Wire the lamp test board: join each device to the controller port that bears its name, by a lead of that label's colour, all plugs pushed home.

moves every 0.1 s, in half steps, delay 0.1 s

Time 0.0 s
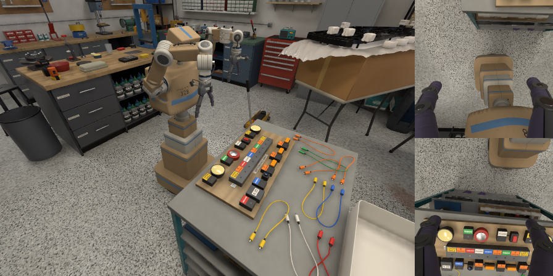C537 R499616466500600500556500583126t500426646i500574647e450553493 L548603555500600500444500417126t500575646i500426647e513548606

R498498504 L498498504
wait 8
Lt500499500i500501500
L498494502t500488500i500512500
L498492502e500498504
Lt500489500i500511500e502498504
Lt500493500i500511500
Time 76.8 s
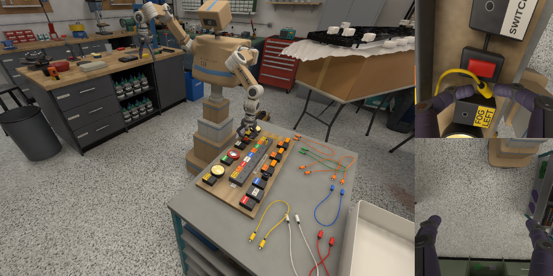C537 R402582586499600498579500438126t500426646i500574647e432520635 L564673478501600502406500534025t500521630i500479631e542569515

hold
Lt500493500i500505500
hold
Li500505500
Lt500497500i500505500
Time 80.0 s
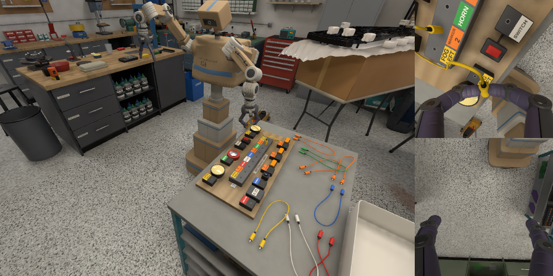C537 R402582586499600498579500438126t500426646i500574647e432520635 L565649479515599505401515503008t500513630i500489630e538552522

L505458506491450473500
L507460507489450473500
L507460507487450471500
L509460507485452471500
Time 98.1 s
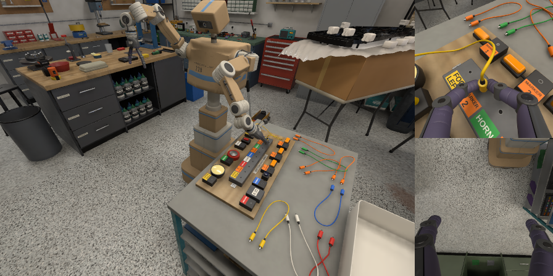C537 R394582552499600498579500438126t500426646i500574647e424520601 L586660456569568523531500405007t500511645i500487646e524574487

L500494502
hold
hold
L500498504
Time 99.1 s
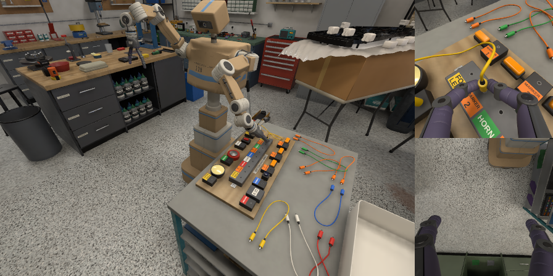C537 R394582552499600498579500438126t500426646i500574647e424520601 L587658457569568523531500405007t500511645i500488646e523572488

L519496528
L521498528504500500500
L519498526
L516498522
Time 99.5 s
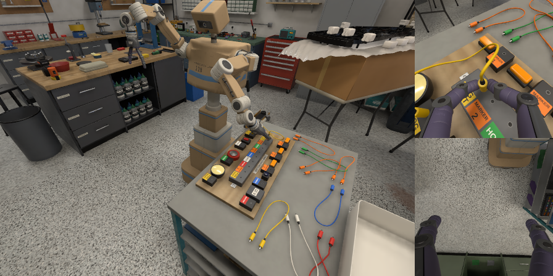C537 R394582552499600498579500438126t500426646i500574647e424520601 L590657461569568524531502405007t500511645i500488646e522572489

L512502519
L507506513
L505506508
hold
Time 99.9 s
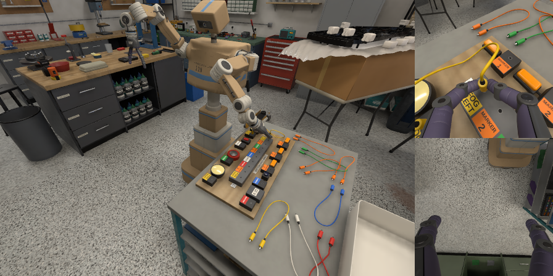C537 R394582552499600498579500438126t500426646i500574647e424520601 L593658465570568524531502405007t500511645i500488646e521573489

hold
hold
L500498500
L500502500502500502500
L500504500
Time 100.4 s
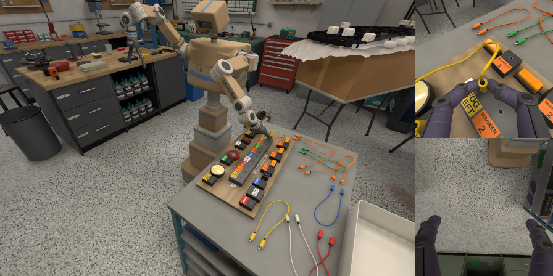C537 R394582552499600498579500438126t500426646i500574647e424520601 L593659465570568524531502405007t500511645i500488646e521573489

L500504502
L500504504
L500504504
L500504502
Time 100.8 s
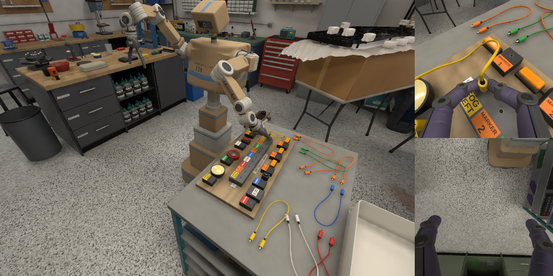C537 R394582552499600498579500438126t500426646i500574647e424520601 L593660465569568525531504405007t500511645i500488646e522574488

L500504502
L500504502t500469481i500545464
L502504504
L502506504
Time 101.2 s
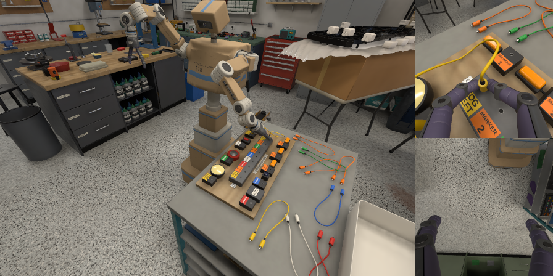C537 R394582552499600498579500438126t500426646i500574647e424520601 L593661464569568525531504405007t500511645i500488646e522575488

L500508502
L500508502
L502508502
L502498502
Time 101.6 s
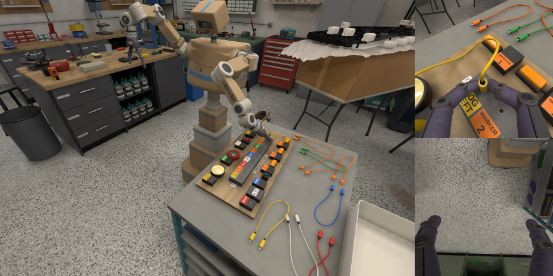C537 R394582552499600498579500438126t500426646i500574647e424520601 L593662464569568525531503405007t500511645i500488645e522576488

hold
hold
hold
L500496502
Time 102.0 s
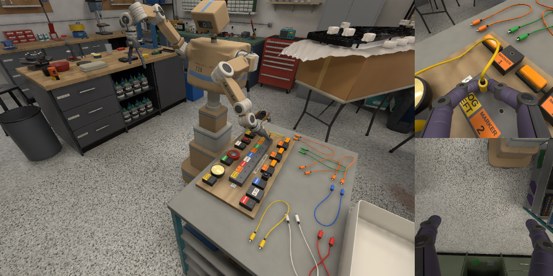C537 R394582552499600498579500438126t500426646i500574647e424520601 L593662464569568525531504405007t500511645i500488645e522576488

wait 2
L500500502
L500502504
L500504504
L500508502
L500510502
L502512502
